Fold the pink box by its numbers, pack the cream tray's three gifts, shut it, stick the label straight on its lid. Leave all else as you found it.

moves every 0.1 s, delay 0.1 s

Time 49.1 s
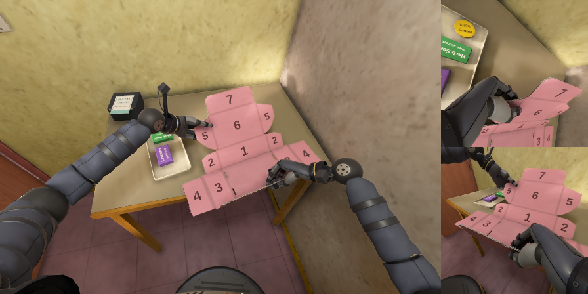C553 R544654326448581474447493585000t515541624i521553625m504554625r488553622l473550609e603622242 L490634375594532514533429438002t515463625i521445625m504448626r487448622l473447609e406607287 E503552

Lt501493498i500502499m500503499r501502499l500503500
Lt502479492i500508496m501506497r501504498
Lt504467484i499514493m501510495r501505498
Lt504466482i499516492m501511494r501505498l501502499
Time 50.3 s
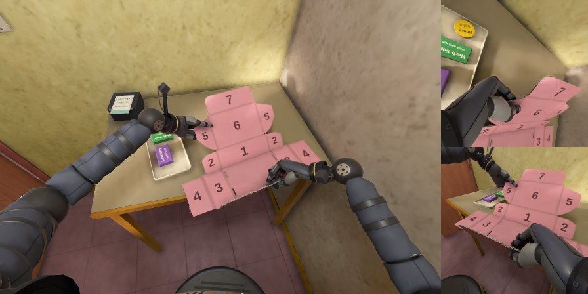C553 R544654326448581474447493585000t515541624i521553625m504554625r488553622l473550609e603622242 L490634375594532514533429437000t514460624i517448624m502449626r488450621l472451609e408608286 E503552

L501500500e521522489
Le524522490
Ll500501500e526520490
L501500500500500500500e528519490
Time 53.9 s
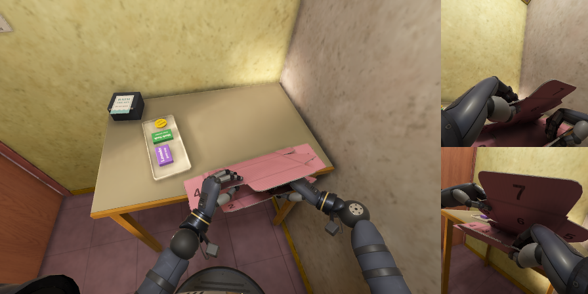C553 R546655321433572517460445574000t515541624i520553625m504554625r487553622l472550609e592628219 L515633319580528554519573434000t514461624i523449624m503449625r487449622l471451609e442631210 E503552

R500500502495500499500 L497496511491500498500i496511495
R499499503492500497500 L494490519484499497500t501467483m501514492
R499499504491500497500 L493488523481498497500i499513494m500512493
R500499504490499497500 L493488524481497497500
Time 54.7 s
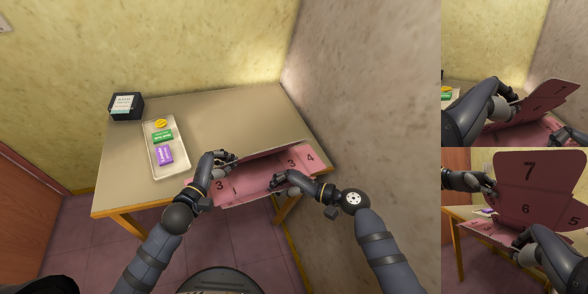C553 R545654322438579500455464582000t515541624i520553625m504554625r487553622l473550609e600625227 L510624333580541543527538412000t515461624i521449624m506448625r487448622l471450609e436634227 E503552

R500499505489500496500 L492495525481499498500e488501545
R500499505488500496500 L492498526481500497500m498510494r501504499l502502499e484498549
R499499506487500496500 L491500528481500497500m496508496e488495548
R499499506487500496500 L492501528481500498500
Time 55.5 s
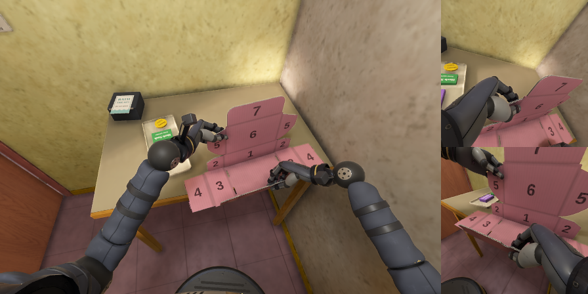C553 R544653325448581473454499589000t515541624i520553625m504554625r487553622l473550609e604621242 L503620354584550519530486406000t515461624i522448625m506448626r487449622l472451609e430631262 E503552

R500500502496500499500 L498500508493501500500t500502500i500498500m500497500r500497500l500497500
R499500501498500500500 L499500504t500502499i500496500m500496499r500496500
Lt500503500i500495500m500495500r500494500l500495500
L498500502498500500500t500509500i500489500m500489500r501487500l499487500
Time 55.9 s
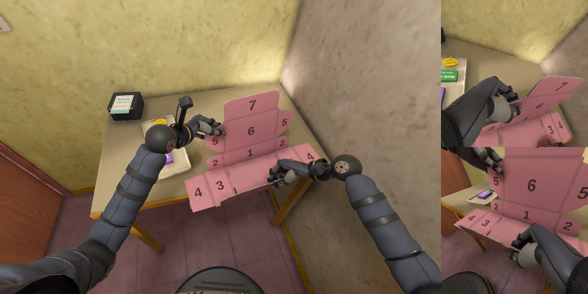C553 R544653326449581469453504588000t515541624i520553625m504554625r487553622l473550609e604621244 L502621357585551514529477407004t515464624i522445625m506444625r487445623l472448609e430629266 E503552

L493501505495500500500m499491500r501489499l500485500
L486503506493500500500t500505500i499494501
L474504501493501501500m499498500r500498499l501495500
L464504495494502503500
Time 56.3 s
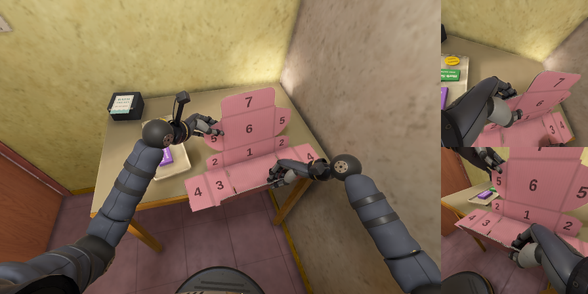C553 R544653326449581469453504588000t515541624i520553625m504554625r487553622l473550609e604621244 L498622358585552510529470409022t515472624i521435625m505435625r488433622l472433609e427628269 E503552

L459504492496503504500
L461505495497504505500t500495500i500506500m500505500r500504500l500505500
L469507506497507507500
L478508516498510507500i500506500m500505500r500504500l500505500
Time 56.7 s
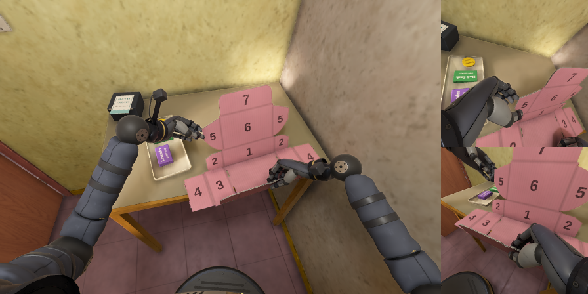C553 R544653326449581470453504588000t515541624i520553625m504554625r487553622l473550609e604621244 L481624356581558502526467409017t515470624i521438626m504437626r488435621l472435609e415623269 E503552

R501501500 L487507518498509506500t500496501m500503500r500504500l500503500
L493505514499506505500t501494498i500505498m500502499r500504500
L497502508500503503500t500498500i500500499m500501500
Li500499500
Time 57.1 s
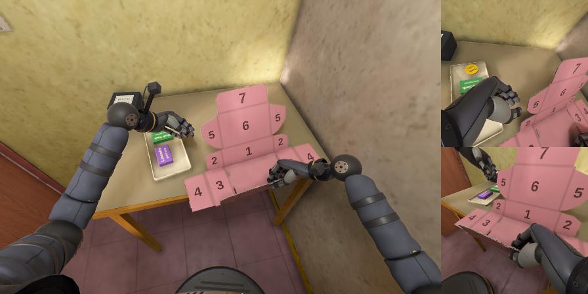C553 R544653326449581469453504588000t515541624i520553625m504554625r487553622l473550609e604621244 L475627362576565491518466408006t516463624i521444625m504441625r488440621l472439609e413619275 E503552

hold
hold
hold
L501501499501501500500
L504507498506504502500
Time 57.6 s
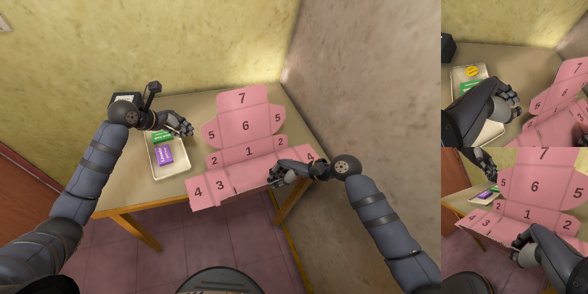C553 R544653326449581469453504588000t515541624i520553625m504554625r487553622l473550609e604621244 L475627362576565491518467407008t515465624i521442625m504441626r488441621l472439609e413619275 E503552

L507514497512507505500
L508517497515508507500
L508518497516508507500
L508518497516508506500
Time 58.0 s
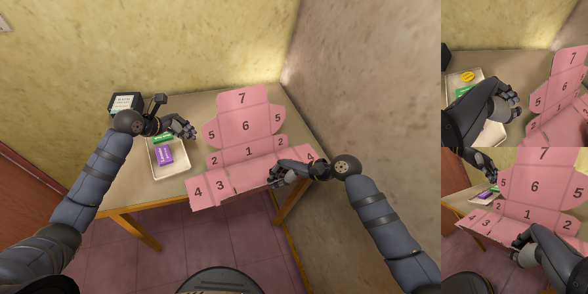C553 R544653326449581470453504588000t515541624i520553625m504554625r487553622l473550609e604621244 L478632361571571495511481402008t515465624i521442625m504441626r488441621l472439609e412621271 E503552

L509518496515508506500
L509517496515508506500
L508517497515508507500
L508518497515508507500
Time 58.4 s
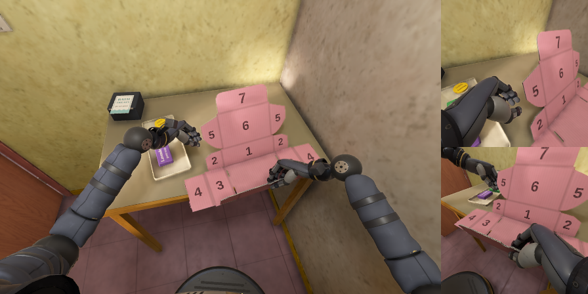C553 R544653326449581469453504588000t515541624i520553625m504554625r487553622l473550609e604621244 L482641360562578505498508400008t515465624i521442625m504441626r488441621l472439609e412623265 E503552

L508518497515509506500
L509518495515509505500
L509517492515508504500
L511514482512506502500
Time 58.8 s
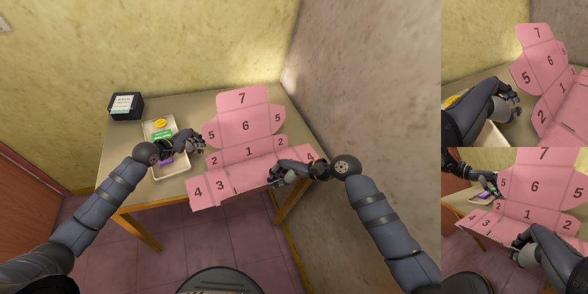C553 R544653326449581469453504588000t515541624i520553625m504554625r487553622l473550609e604621244 L485649359556581515483529406008t515465624i521442625m504441626r488441621l472439609e410624261 E503552

L514511472509504499500
L520505465507501498500
L525499463504497497500
L532495471501493498500
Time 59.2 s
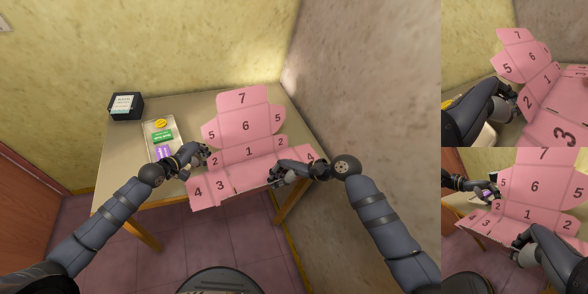C553 R545653326449581469453504588000t515541624i520553625m504554625r487553622l473550609e604621244 L492652347557578524480542411008t514464624i521442625m504441626r488441621l472439609e415629246 E503552

L537494482500489499500t501501500e563520463
L538496494498486500500e566514475
L535500503497486500500e560508488
L528503507498489501500e545503497
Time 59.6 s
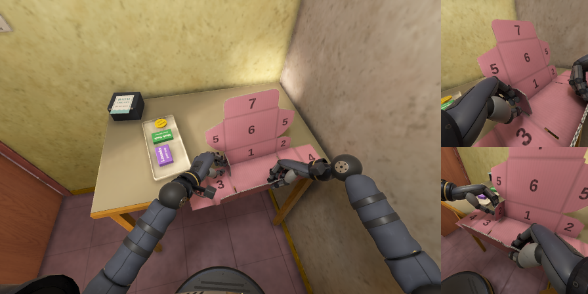C553 R544653326449581470454504588000t515541624i520553625m504554625r487553622l473549609e604621244 L507650341554578533496541409008t515465624i521442625m504441626r488441621l472439609e441636235 E503552

L520503507499493501500i501499501e528501503
L510499500500499502500i501498501e501500508
L502495490500506504500e475499511
R499500500 L493495479500511505500i500499500e454497511
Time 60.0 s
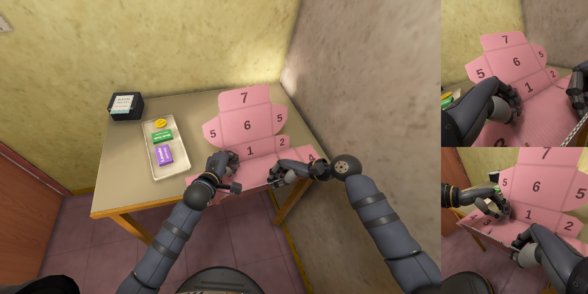C553 R544653326449581470454504588000t515541624i520553625m504554625r487553622l473549609e604621244 L514651343550579535502540408009t515465624i521442626m504441625r488441621l472439609e446636237 E503552

L487496471500514504500e445493507
L481501466499514502500e442488501
L477505466498513501500
L480506473498510501500i500501500
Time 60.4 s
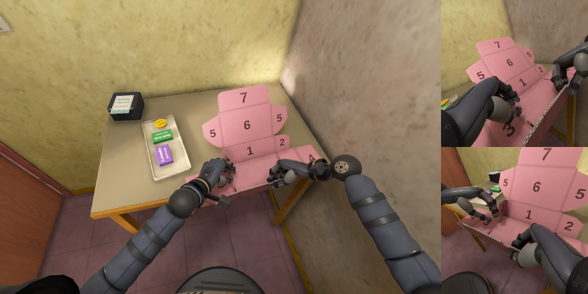C553 R544653326449581470454504589000t515541624i520553625m504554625r487553622l473549609e604621244 L508650329551582525481539410009t515465624i521441626m504441625r488441621l472439609e419631238 E503552

L486504482499507500500
L493502491499504500500
hold
hold
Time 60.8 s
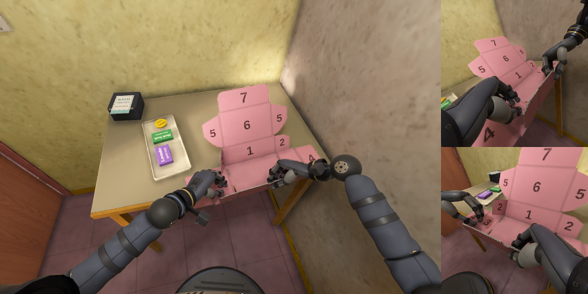C553 R544653326449581470454504589000t515541624i520553625m504554625r487553622l473549609e604621244 L503652322552583519472538411009t515465624i521442626m504441625r488441621l472439609e411628238 E503552

hold
L483499488503498496500
L469498475505496492500
Rm500494497l499499500 L473499465505496491500
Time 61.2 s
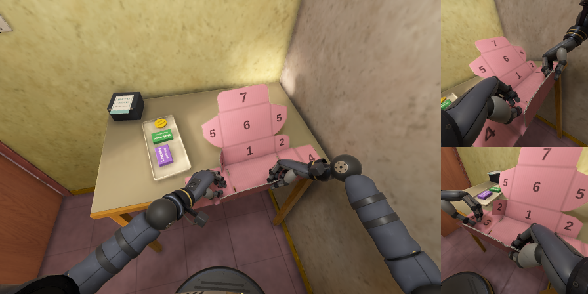C553 R544653326449580469454504588000t515541624i520553625m504554625r487553622l473549609e604621244 L498652318555581522476541412008t515465624i521442626m504441625r488441621l472439609e405624228 E503552

L487500462505496493500
L503502460504496494500
L515504461503496496500
L525506474502497497500
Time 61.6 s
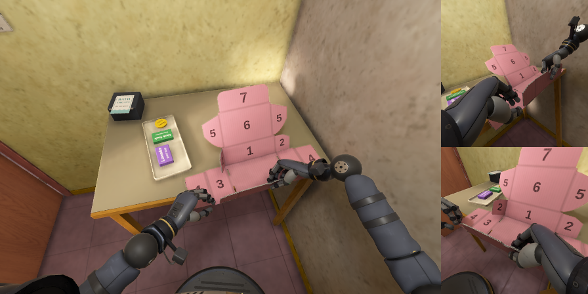C553 R544653326449581469454504588000t515541624i520553625m503554625r487553622l472549609e604621244 L495651302562573530485548414008t515465624i521442626m504441625r488441621l472439609e412620204 E503552

L530508492
L524508511
L513504526500500500500
Rt502531484m501495498l501500500 L502497534
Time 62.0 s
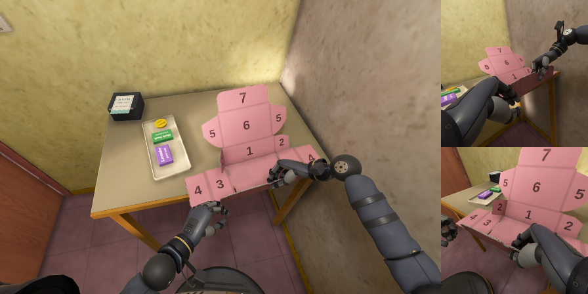C553 R544653326449581470453504588000t515541624i520553625m503554624r487553622l472549609e604621244 L505654301562571533488550414008t515465624i521442626m504441625r488441621l472439609e422625205 E503552

L496493537
Rm501494497r500497499l500502500 L501490536m499500500
L511490533501501501500m499499500
L518492525502505503500
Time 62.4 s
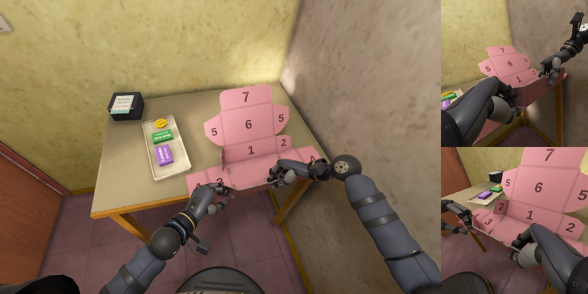C553 R544653326449581470454504589000t515541624i520554625m503554624r487552622l473550609e604621244 L506651317562571533488550414008t515465624i521442626m504443625r488441621l472439609e422630221 E503552

Rl501499500 L520494517502509506500
L518496511503513508500i500496501
L515498508504515509500i500495501
L514499506504516509500i500495501
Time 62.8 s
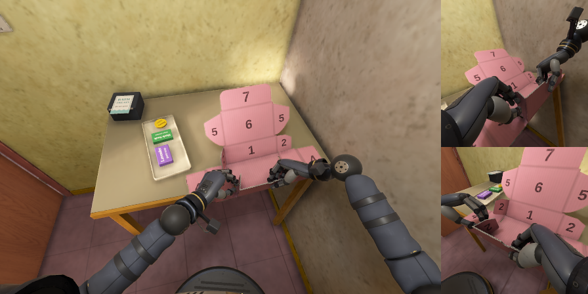C553 R544653326449581470454504589000t515541624i520554625m504554624r487552622l473550609e604621244 L513649323560575528474552418007t515465624i521445625m504441625r488441621l472439609e419631236 E503552

L514499504504516509500i500496501
L513500503504514508500
L511498502503511506500
L505490501502507504500
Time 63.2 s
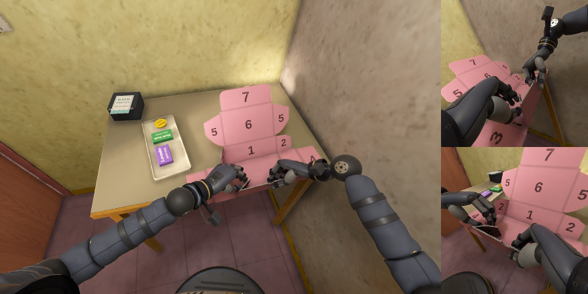C553 R544653326449581470454504589000t515541624i520554625m504554624r487552622l473549609e604621244 L520649325555582519448551432009t515465624i521440626m504441625r488441621l472439609e411625260 E503552

L500480500
L494473497501500498500
L488473492501498494500i500501500
L483483483503497489500i500502499
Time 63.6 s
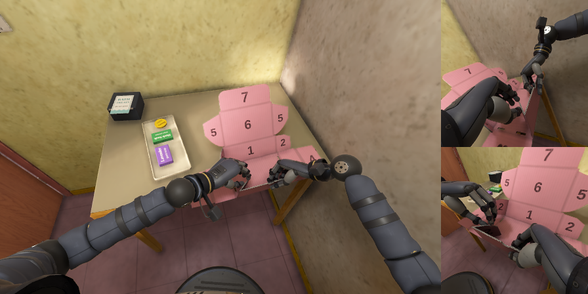C553 R544653326449580470454504589000t515541624i520554625m504554624r487552622l473549609e604621244 L519640324555581519445552435010t515465624i521439626m504441625r488441621l472439609e407622261 E503552

L480495475505496485500t500504500i500497499m500496500r500495500l500495500
L480504473506495483500t500506500i500495500m500494500r500494500l500494500
L482510474506496483500
L486518479508498483500
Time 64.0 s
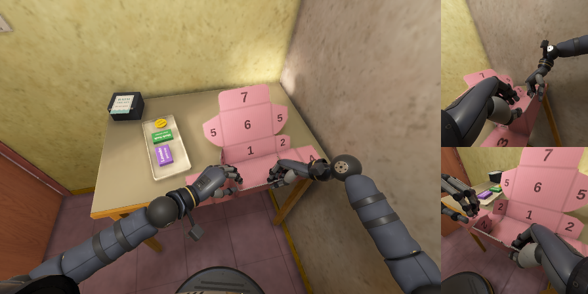C553 R544653326449581470454504589000t515541624i520554625m503554624r487552622l473549609e604621244 L512638316568569526460565436016t515468624i521437625m504438625r488437621l472435609e403623244 E503552

L489524483509499483500
L491526485510499483500
L492526486510499484500
L492526487510499484500e520510491
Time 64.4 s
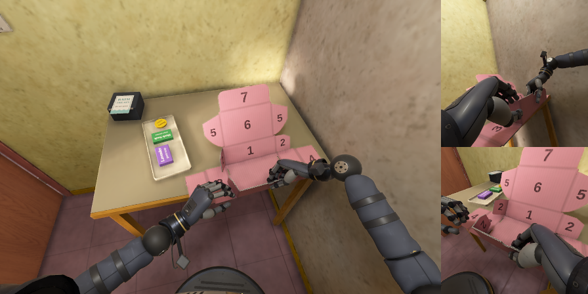C553 R544653326449581470454504588000t515541624i520554625m503554624r487552622l473549609e604621244 L507647307583542537482582446021t515471624i521436626m504435625r488435621l472433609e407625228 E503552

L493524488509500484500e523511497
L495519490507500488500e519509501
L497512493505500492500
L499505497503500496500
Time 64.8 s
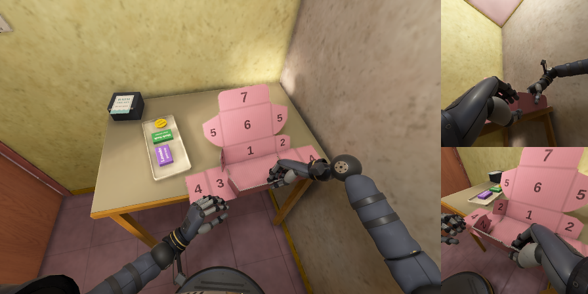C553 R544653326449581470454504588000t515541624i520554625m504554624r487552622l473549609e604621244 L504655303589520541500590457021t515471624i521436626m504435625r488435621l472433609e415629227 E503552

hold
hold
L500500500
L500502500499500499500t500504500i500496500m500496500r500496500l500496500
L501507498494496495500t500510500i500490500m500491500r500490500l500490500
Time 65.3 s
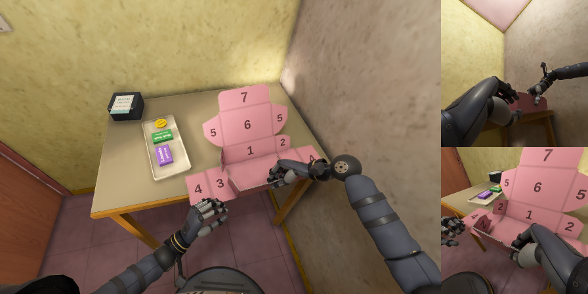C553 R544653326449581470454504588000t515541624i520554625m503554624r487552622l473549609e604621244 L504656302589517542502591458021t515471624i521435626m504435625r488435621l472433609e416629227 E503552

L502513496489493492500
L503515495486491490500t500505500
L503516495486491490500
L503516495486491490500
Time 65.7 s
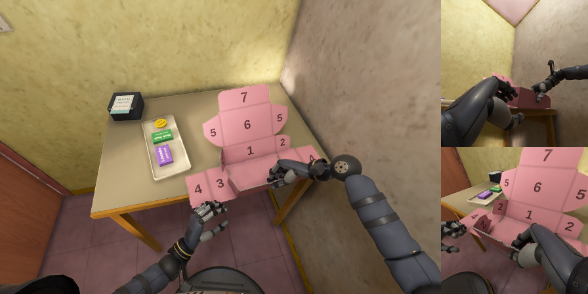C553 R544653326449581470454504589000t515541624i520554625m503554624r487552622l473549609e604621244 L505661301587514548518582445039t515480624i521426626m503426625r488425621l472423609e424631221 E503552

L503515495486491490500
L503514496486491490500
L503514496486491491500
L504513497487491491500
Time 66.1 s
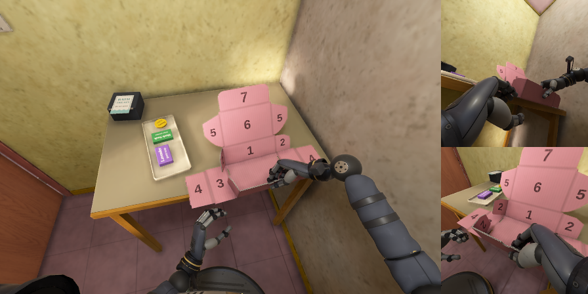C553 R544653326449581470454504588000t515541624i520554625m503554624r487552622l473549609e604621244 L506667299582512556535567434039t515480624i521426626m503426625r488425621l472423609e431631216 E503552

L504512501489491491500t500504500i500497500m501496500r500496500l500496500
L502510511493492492500t500505500i500495500m500494500r500495500l500495500
L500507521498493494500
L499504527502494496500m500498500
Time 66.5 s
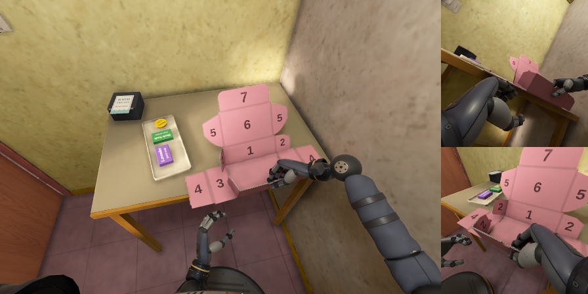C553 R544653326449581470454504588000t515541624i520554625m503554624r487552622l473549609e604621244 L507673302575510565553550431047t515484624i521422626m504422625r488421621l472419609e442632215 E503552

L498500528503495497500t500503500i500497500m500497500r500497500l500497500
L499492519503497498500t500505500i500496500m500496500r500495500l500496500
L501485509t500504500m500497500r500497500
L500481501500501504500t500507500i500493500m500494500r500494500l500494500
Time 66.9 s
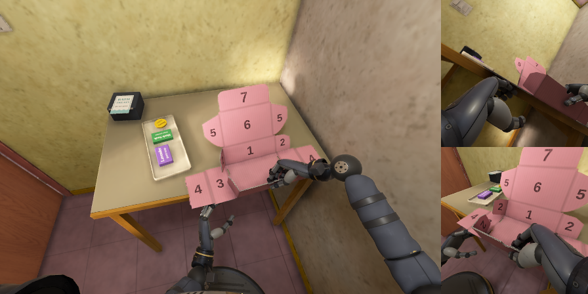C553 R544653326449581470454504588000t515541624i520554625m503554624r487552622l473549609e604621244 L506672311572504570559550436054t515487624i521419626m504418625r488418621l472416609e446634220 E503552

L499479499499503508500i500493500
L497479499499505512500i500493499
L495480500498507515500t500502500i501493499m500498500r500498500l501501500
L495481503496509513500l501500500
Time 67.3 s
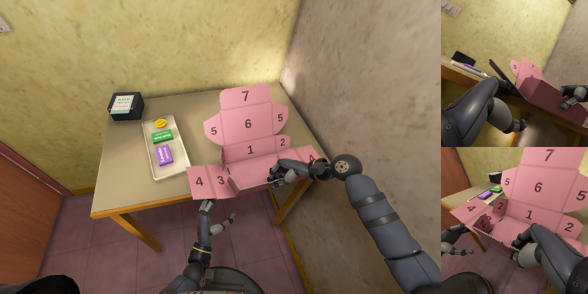C553 R544653326449580470454504589000t515541624i520554625m504554624r487552622l473549609e604621244 L506663312574516565548556432066t514494624i520414625m504413625r487412621l472411609e437631212 E503552

L496483506493509508500
L496485510490509501500i502495500
Ri500480490m501495498r501496498 L497488512486509496500l500498499
L498489514485508494500
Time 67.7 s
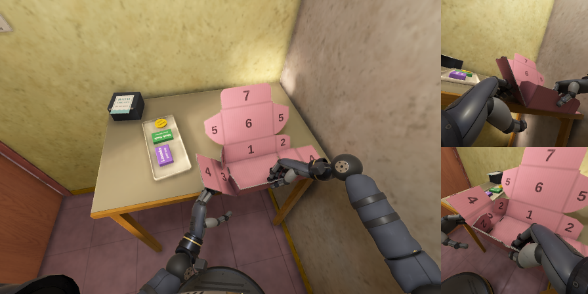C553 R544653326449580470454504589000t515541624i520554625m504554624r487553622l473549609e604621244 L504658313579529554534552422068t514495624i520411625m504412625r487411621l473411609e430629211 E503552

L498490515485508494500
R500502499498500499500 L497491522486508495500l500501500
R499502500497500499500 L495492531488507497500i501498500l500502501
R499501502494499498500 L494494541490507499500i501499500
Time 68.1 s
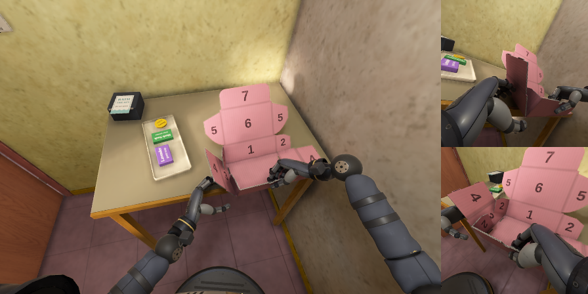C553 R544653326449580469454505589000t515541624i520554625m504554625r487552621l473549609e604621245 L503653321588532535526528408069t514495624i521409625m504412625r487411621l473410609e421630221 E503552

R499501503492499498500 L494495548492507501500
R499501502 L494496551493506501500i501500500l500498499
R499501500497500499500 L494496551493506501500i501500500
L496496547494507502500i501500500
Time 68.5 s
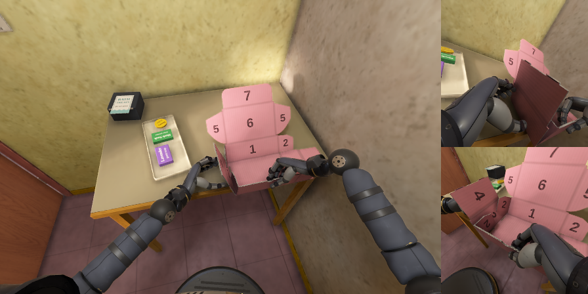C553 R544653327451579464454512588000t515541624i520554625m504554625r487551621l473549609e604620248 L501651341591535522517516403069t514495624i522410625m504412625r487411621l473410609e413628247 E503552

R500500499499499500500 L499496541495509502500i500501500l500501501
L503497529497510502500t502499500i499502500
L505498517498510502500t503498500l500501500
L506499510498510502500t503497501l500499500
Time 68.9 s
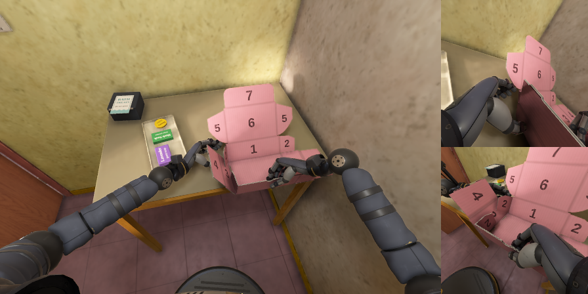C553 R544653327451579463454513588000t515541624i520555625m504554625r487551621l473549609e604620248 L501650355592538507503510401071t513498624i521411625m504412625r487411621l473410609e402611277 E503552

L506498503499509502500t503496501
Ri500478489m500494497r500499500 L508498496500508502500t503496501
L511497484t503496500
L512495475500501501500t503497500
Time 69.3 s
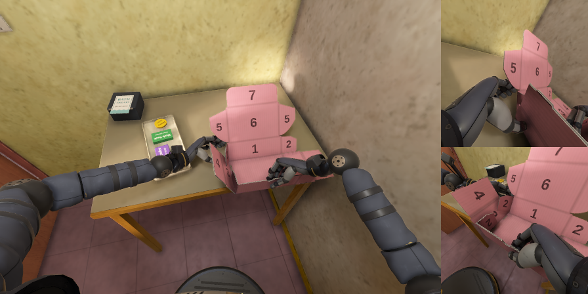C553 R544653326451579463454513588000t515541624i520555625m504553624r487551621l473549609e604620248 L503650356591540496492509401069t514495625i521411625m504412625r487411621l472409609e401600289 E503552

R498500500i499480490m501496499r500498499 L512495470499499500500t503499500
L510495471500498500500
Ri498481491 L508498480501498500500t503501500
Ri497483492m500495498 L508502489t503502500
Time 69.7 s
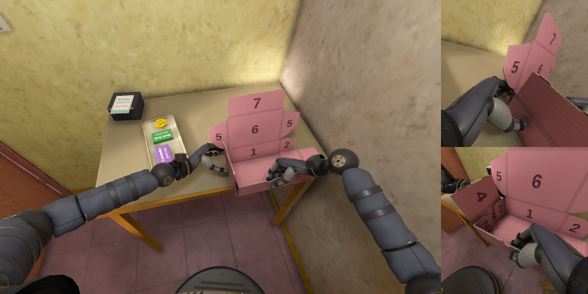C553 R544653326451579463454513588000t516541624i522553625m504553625r487551621l473549609e604620248 L507648344591541497493508401066t515492624i521410625m504412625r487411621l472409609e403616270 E503552

Ri497484493 L509504496t502502500i500502500
Ri495489495 L509506499t502502500
Ri494493497 L509505500500500500500
Ri495489495 L508504500
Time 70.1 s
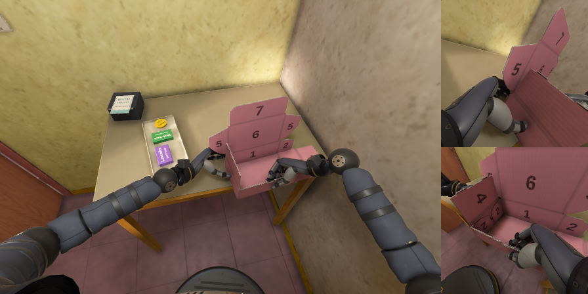C553 R545653326452579463454514588000t515540624i524553625m504552625r487551621l473549609e604620248 L509649344591541497493508401071t516497624i521411625m504412625r487411621l472409609e404617270 E503552

Ri497485493 L507504499500500500500t502497501
Ri497484493
Lt501496501
Lt501495501i500502501
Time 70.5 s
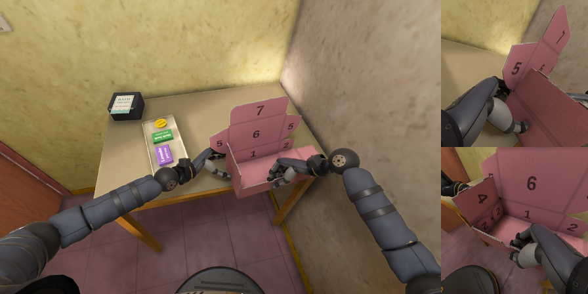C553 R545653326452579462454514588000t514540624i520553625m504553625r486551621l473549609e604620249 L509649344591541496492508401071t516498624i521411625m504412625r487411621l473409609e404616271 E503552

Rt504532484i501479490 Lt501497501i500500501m500498500r500497500l500498499
Ri502478489 L508503495501497500500i500500501
Rt505532484i501479490 L507504492501494500500r500498500
Ri499482491 L506503490501488499500t501499500i500498500r500501500
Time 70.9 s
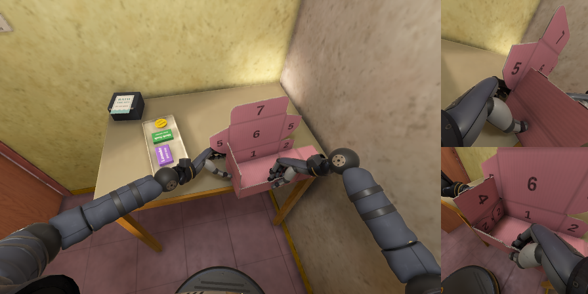C553 R545653326452579462454514588000t513540624i520552625m504552625r486551621l473549609e604620248 L510649343591541498494508401073t514497625i521409626m504410625r487409621l472408608e407620265 E503552

L503503491502483499500t501496500i500502500m500502500r500505500l500505501
Rt505533483i498485492 L499503492502479499500t503489501i500505500m500503500r500505500
Ri497487494 L498503493502478499500t504482500i500509500m500505499l500503501
L499504493503478499500t505484501i500507500m500503500
